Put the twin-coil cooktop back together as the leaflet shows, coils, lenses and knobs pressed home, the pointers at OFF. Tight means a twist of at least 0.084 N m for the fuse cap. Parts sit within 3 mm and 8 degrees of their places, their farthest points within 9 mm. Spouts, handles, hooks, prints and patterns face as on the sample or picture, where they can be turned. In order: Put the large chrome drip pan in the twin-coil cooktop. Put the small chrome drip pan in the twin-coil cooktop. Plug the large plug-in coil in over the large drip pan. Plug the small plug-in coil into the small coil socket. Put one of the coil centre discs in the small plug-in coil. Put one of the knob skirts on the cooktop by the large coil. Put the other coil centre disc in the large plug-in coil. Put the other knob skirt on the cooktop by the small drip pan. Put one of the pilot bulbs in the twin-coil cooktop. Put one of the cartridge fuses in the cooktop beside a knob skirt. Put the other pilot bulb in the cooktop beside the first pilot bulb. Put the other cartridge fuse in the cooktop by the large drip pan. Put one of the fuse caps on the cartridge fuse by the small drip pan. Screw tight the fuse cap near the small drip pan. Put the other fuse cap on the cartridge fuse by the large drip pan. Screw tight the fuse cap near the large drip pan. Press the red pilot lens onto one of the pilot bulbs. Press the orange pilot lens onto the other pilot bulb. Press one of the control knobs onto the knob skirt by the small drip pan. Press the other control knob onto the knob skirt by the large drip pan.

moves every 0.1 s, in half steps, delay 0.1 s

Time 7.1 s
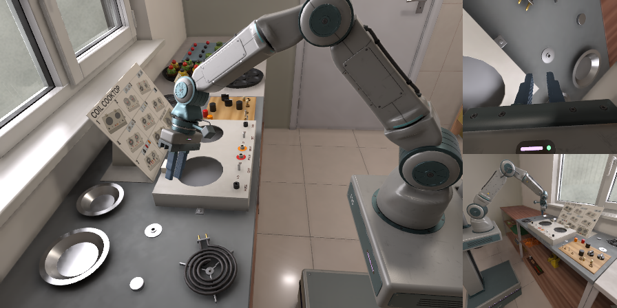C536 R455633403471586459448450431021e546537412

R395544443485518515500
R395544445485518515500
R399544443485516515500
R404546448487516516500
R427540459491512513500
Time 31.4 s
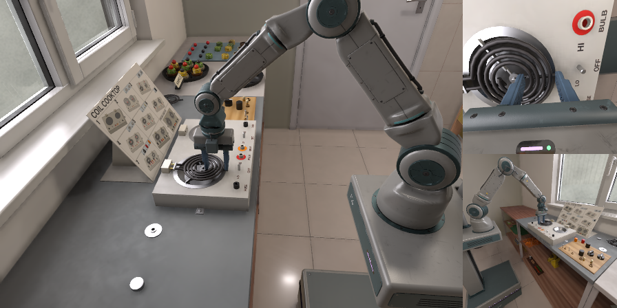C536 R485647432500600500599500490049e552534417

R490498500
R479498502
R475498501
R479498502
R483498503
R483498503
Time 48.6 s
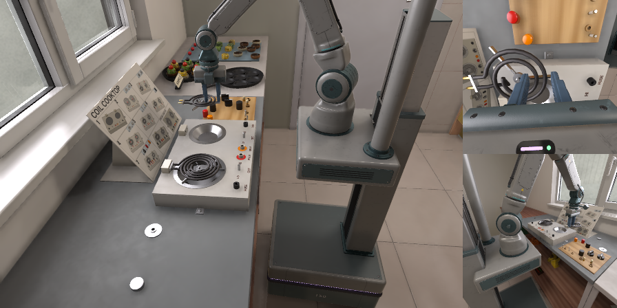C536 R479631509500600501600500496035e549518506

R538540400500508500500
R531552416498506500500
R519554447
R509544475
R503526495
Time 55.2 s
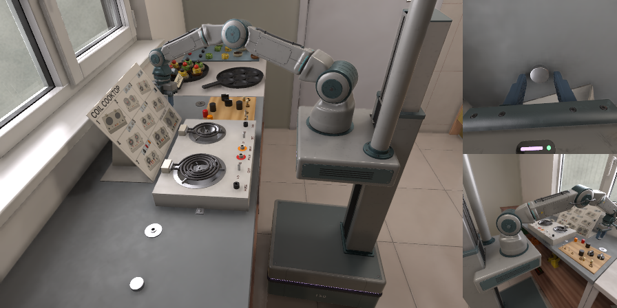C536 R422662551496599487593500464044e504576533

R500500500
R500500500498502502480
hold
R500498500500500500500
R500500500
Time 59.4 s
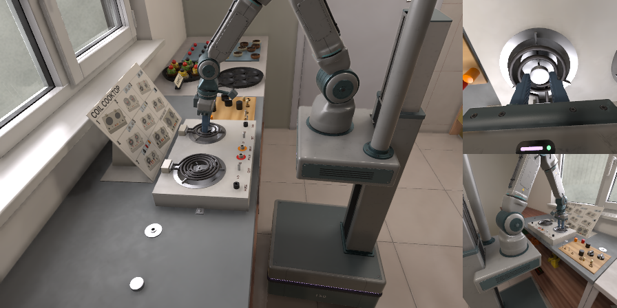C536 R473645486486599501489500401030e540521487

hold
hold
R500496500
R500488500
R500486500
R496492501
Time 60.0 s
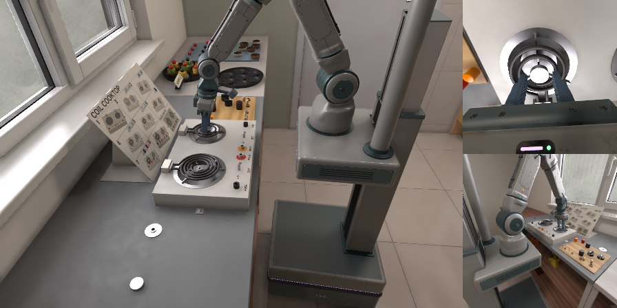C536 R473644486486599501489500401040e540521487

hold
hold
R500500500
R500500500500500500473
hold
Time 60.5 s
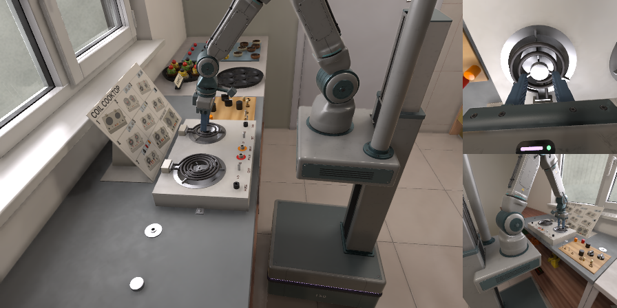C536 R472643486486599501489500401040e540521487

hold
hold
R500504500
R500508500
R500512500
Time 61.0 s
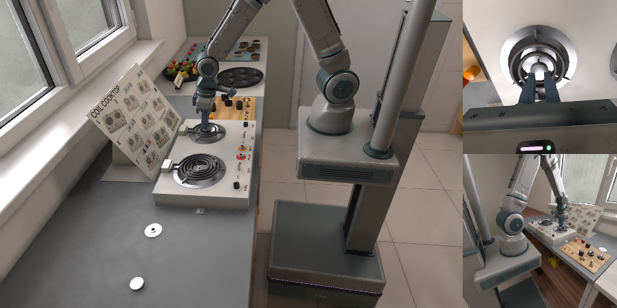C536 R472643486486599501489500401013e540521487

R500516500
R500514500
hold
hold
R499490514
R495476534500500498540
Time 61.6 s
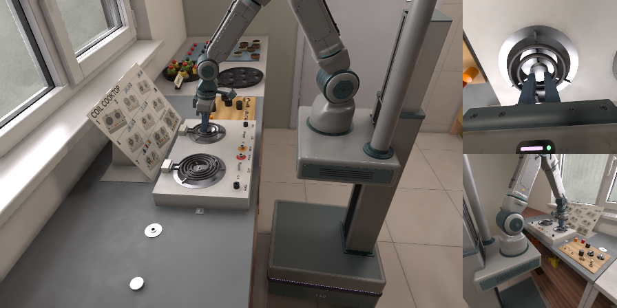C536 R472645486486599501489500401013e539521487

R488472571501500496540
R481480604499500496540
R477490624499500496511
R478494630499500494500
R479496628499500494500
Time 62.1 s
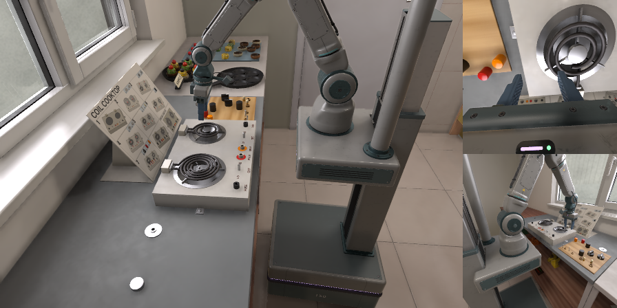C536 R468640506489599501489500401058e538522496

R479500628499500494500
R478502630501500494500
R479508628501500494500
R479518626501500494500
R479530624499500494500
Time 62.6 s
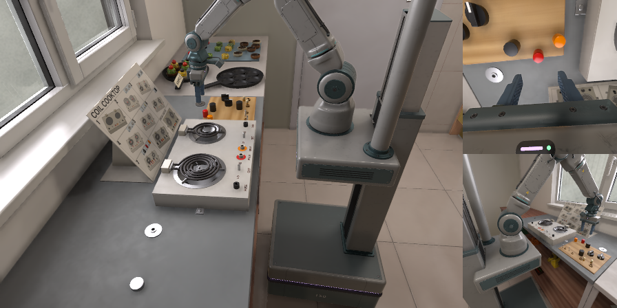C536 R463641540496600500490500401058e530530512

R481544617
R482558600501500496500
R489558565501500496500
R494548531
R498526510
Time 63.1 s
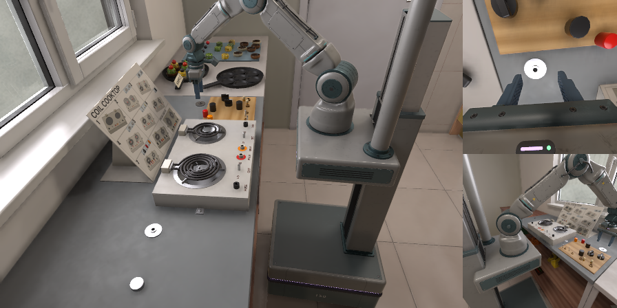C536 R458653568501600499490499401058e520546528

hold
hold
R500500498
hold
hold
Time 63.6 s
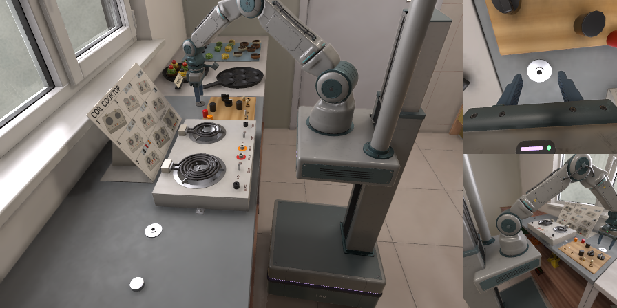C536 R458656569500600500490500401058e519548529

R500514500
R500530502
R500538502
R500530502
R502518500
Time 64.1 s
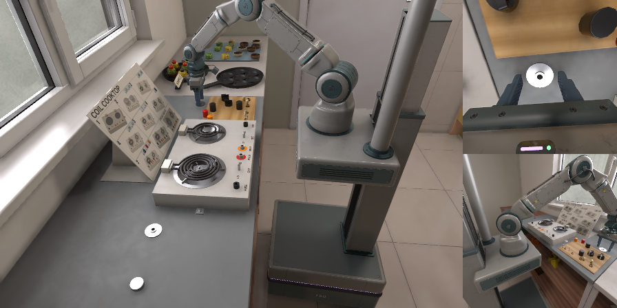C536 R458662569500600500490500401058e518551530

hold
hold
R500498500500500500478
hold
hold
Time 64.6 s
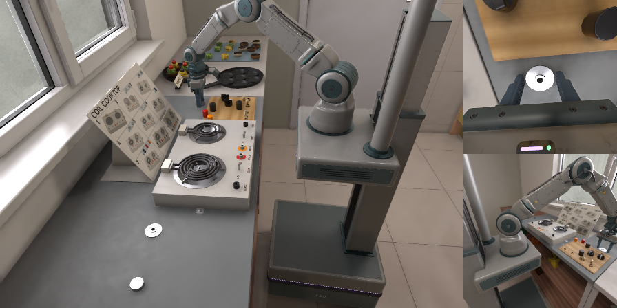C536 R458663569500600500490500401042e517552531

hold
hold
hold
R501478494
R505456483
R516442452
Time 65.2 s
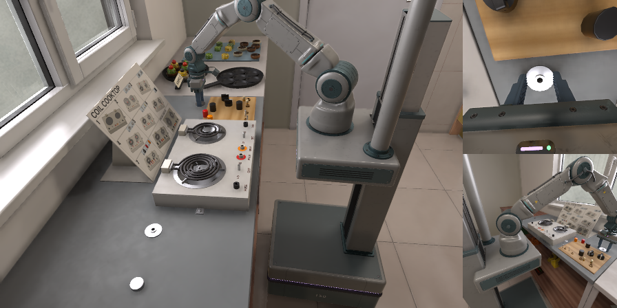C536 R458662569500600500490500401042e517551530

R526440422
R532440400
R535444393
R536454389
R537464387
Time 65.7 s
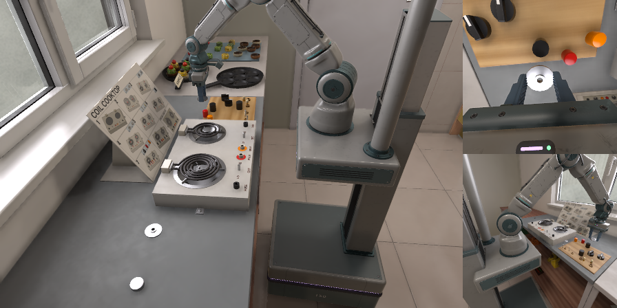C536 R465647549500600500490500401042e527534517

R537474383
R538482381
R538488381
R539494383
R539498383
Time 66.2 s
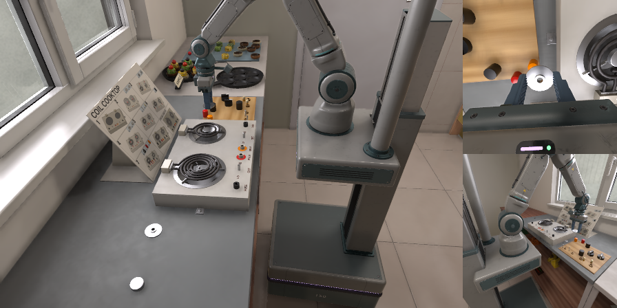C536 R474640518500600500490500401042e538523501

R540498381
R538498379
R538500381
R538500381
R538498381
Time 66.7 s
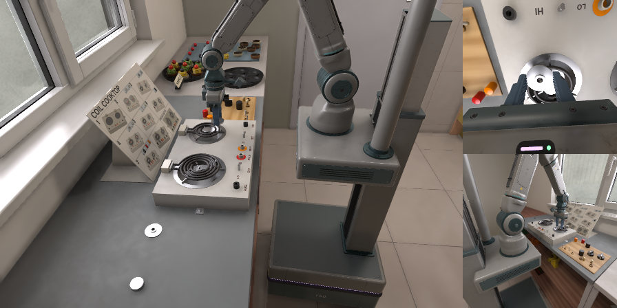C536 R485640487500600500490500401042e546518489

R540498381
R539498383
R538496381
R538494381
R537494385
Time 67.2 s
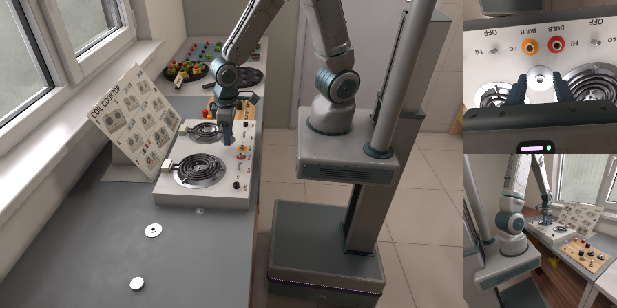C536 R495639456500600500490500401042e551516479

R533500396
R522516429
R511528464
R504522489
hold
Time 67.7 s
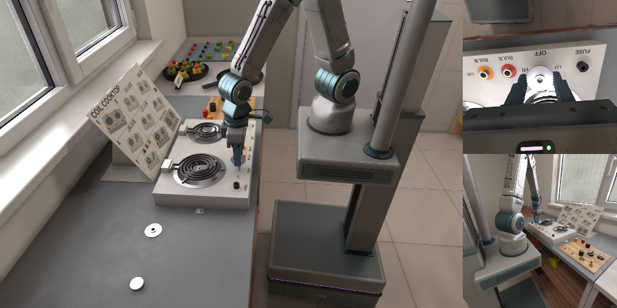C536 R502642433500600500490500401042e550518470

hold
R500500502
hold
hold
R500506500
R500512500
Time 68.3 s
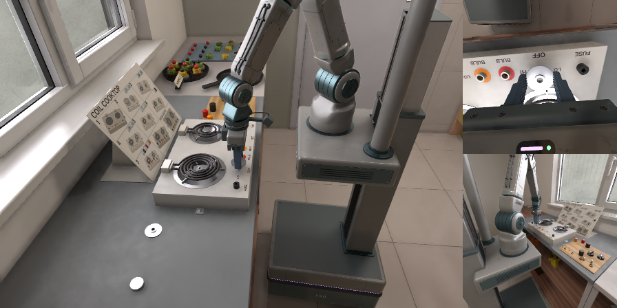C536 R503643433500600500490500401042e549519470

R500516500
R500512500
R500508500
hold
hold
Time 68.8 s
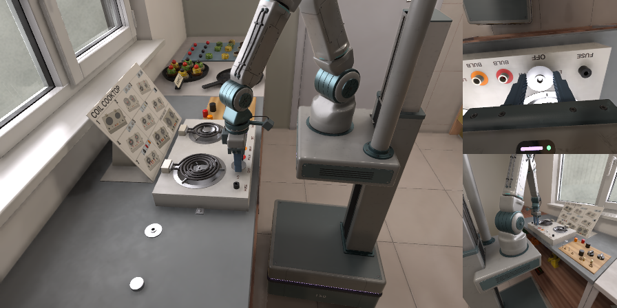C536 R503646433501600500490500401042e547520469

hold
R500508502
R500516502
R500520500
R500518500
hold
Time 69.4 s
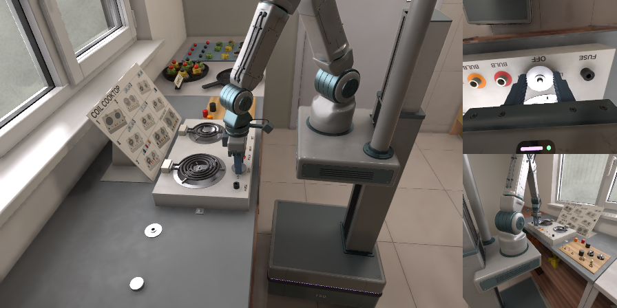C536 R503648433501600500490500401042e546521468

hold
hold
R500500500500500498510
R500500500500500498509
R500500500500500500500
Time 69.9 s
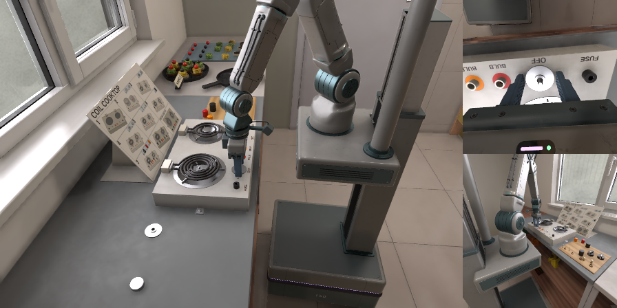C536 R503650433501600500490500401051e545521467

hold
hold
hold
R500476500
R495454495
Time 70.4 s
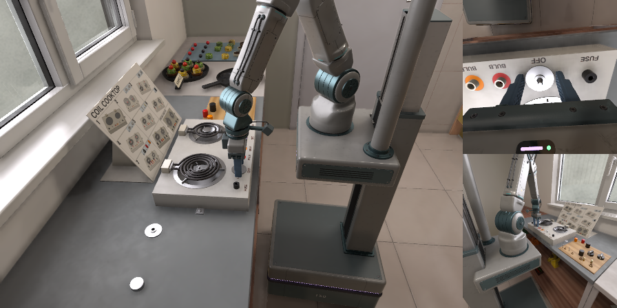C536 R503649433501600500490500401051e545521467

R477446471499492504500
R458456443500484508493
R441480417502478513500
R430504402499474514500
R425516395499472514500
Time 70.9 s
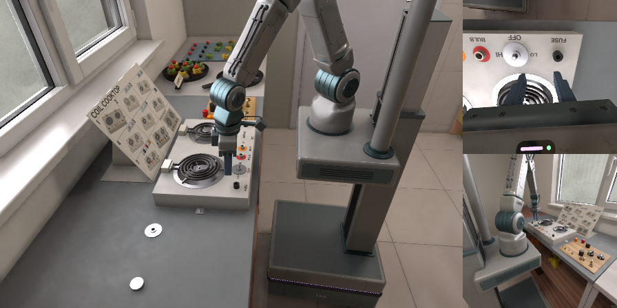C536 R493640420494600500502500400044e546521465

R423518395499472516500
R425516393497472516500
R425518393495474515500
R423518395495472515500
R425518393495472515500
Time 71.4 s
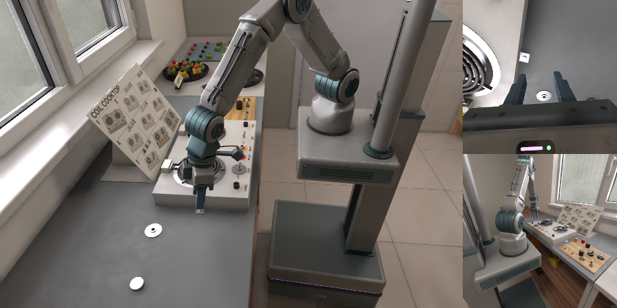C536 R473644392482598495526500404044e534535450

R425516393493472515500
R425516393493472515500
R423516393491472515500
R426516391491472515500
R427516396491474515500
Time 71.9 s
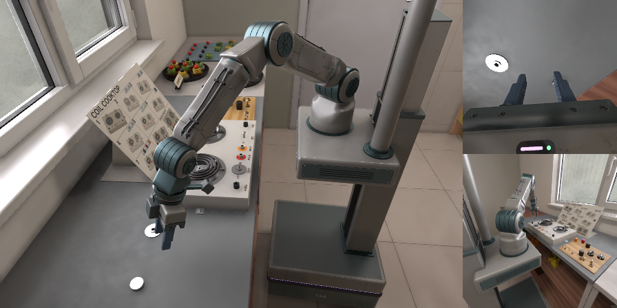C536 R454648364473595484550500413044e523555437

R435518404491476513500
R454526434492482509500
R474532466495490505500
R488520487497496504500
hold
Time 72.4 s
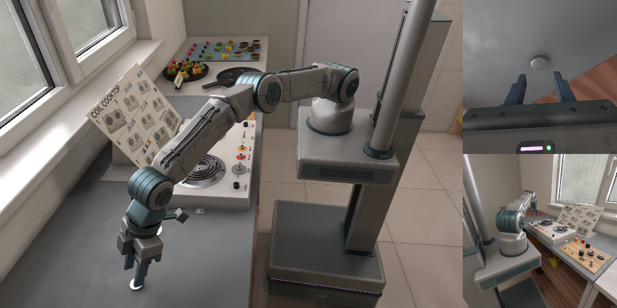C536 R442655347469592475563500422044e516582427

hold
R500500502
R500502502
R498514500
R498526500
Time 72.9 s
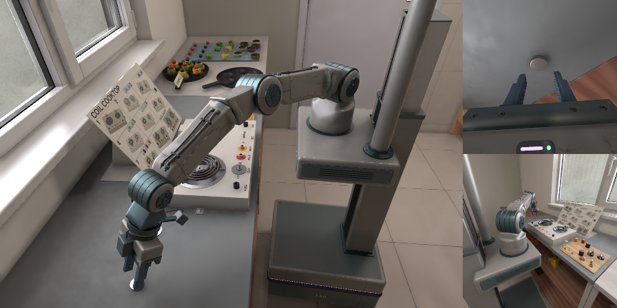C536 R442655346469592475563500422044e516583427

R498532500
R500524500
R500514502
hold
hold
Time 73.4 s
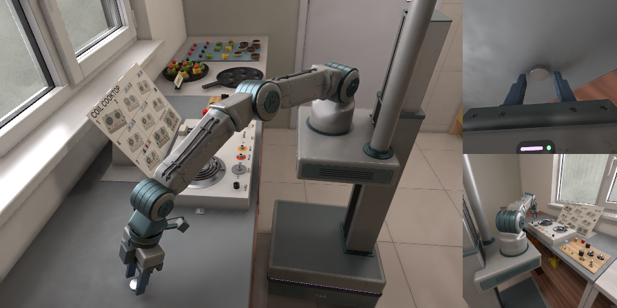C536 R441661346469592475563500422044e515587426

R500498500500500500480
hold
hold
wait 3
R502480509500504500500
R506460520500510500500
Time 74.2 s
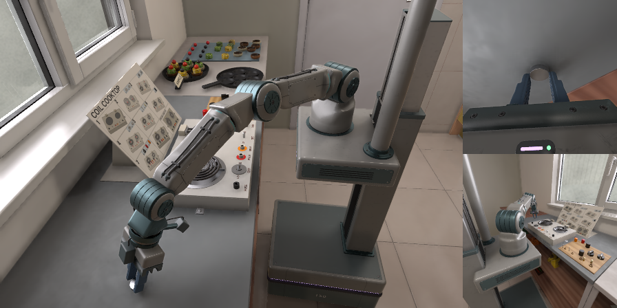C536 R441661346469592475563500422030e515587426

R516454552500524500500
R528464585500540500500
R534466609500552500500
R538466618500556498500
R539468622500558498500
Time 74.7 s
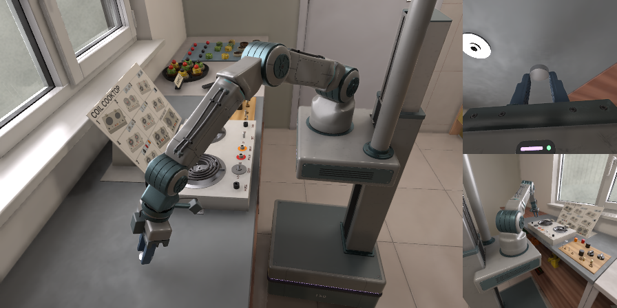C536 R446652362462591483540500408030e522562432

R541468624502560498500
R543466625502560498500
R543466623502558498500
R543466623502558498500
R543468623502560498500
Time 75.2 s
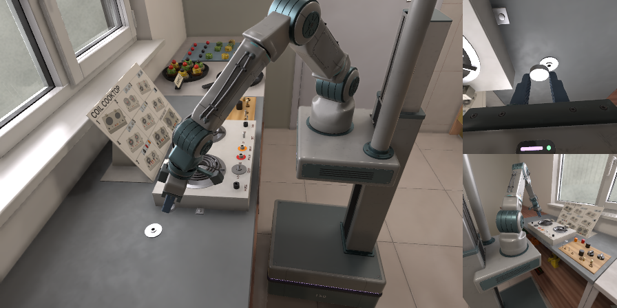C536 R457643394460591504488499401030e538540438

R543468623502560500500
R543468621502558500500
R541484610500554498500
R535506599500550498500
R524528566502534498500
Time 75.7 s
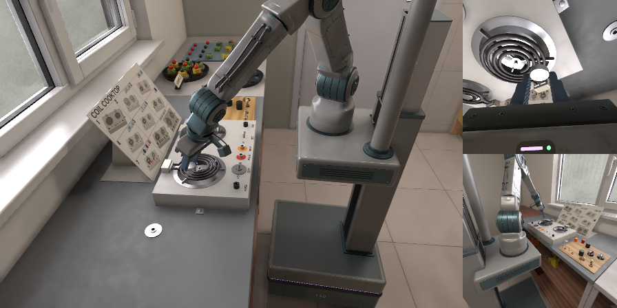C536 R468635426467592523440499420030e549529445

R512538531502516498500
R502530509
R500514502
hold
hold
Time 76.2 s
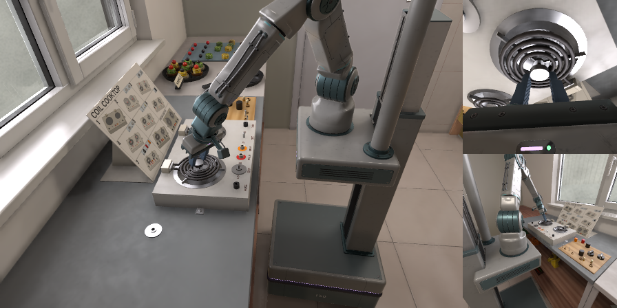C536 R471642435472592529428501431030e548530443

R502506498
R502512498
R502512500
R500510500
R500506500
